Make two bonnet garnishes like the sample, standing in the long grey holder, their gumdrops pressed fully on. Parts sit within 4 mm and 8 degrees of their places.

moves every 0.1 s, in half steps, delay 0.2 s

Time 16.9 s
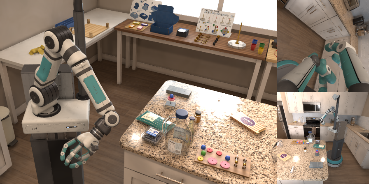C531 R441721477436553444429488570040t500528600i520494647m518525647r485520647l480494647e420614551

B539500572
B540500575
B542500578
B543501580
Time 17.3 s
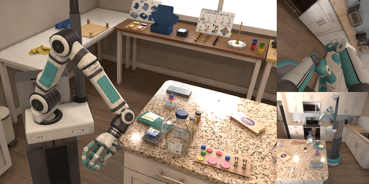C531 R465721475449553432416488553039t500528600i520494647m518525647r485520647l480494647e429614543

B544501582
B545501584
B545500584
B544500583
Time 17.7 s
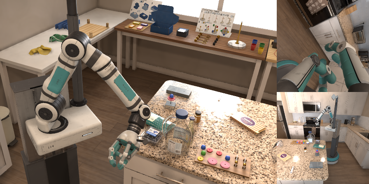C531 R494721478467554422406488531040t500528600i520494647m518525647r485520647l480494647e442614536

B544501582
B544501581
B542500579
B540500577
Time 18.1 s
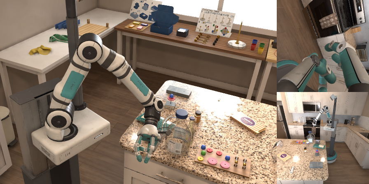C531 R521721489488554416401488506039t500528600i520494647m518525647r485520647l480494647e457614532

B539500574
B537500569
B535500564
B532500560
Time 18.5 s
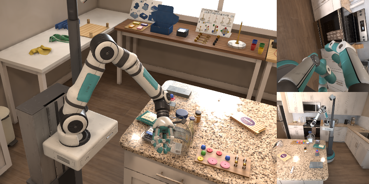C531 R543721505508554416402488484040t500528600i520494647m518525647r485520647l480494647e471614532

B529500555
B526500549
B523499543
B520499537
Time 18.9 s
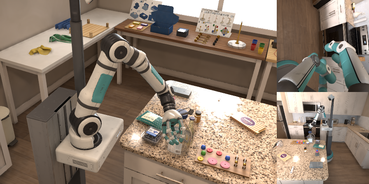C531 R558721520522554419407488467039t500528600i520494647m518525647r485520647l480494647e482614534

B516499530
B512500523
B508500516
B505500509
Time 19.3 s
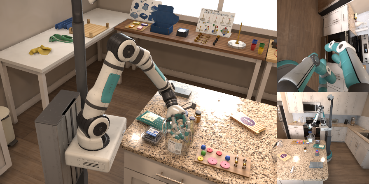C531 R565721530531554421411488457040t500528600i520494647m518525647r485520647l480494647e488614536

hold
hold
hold
hold
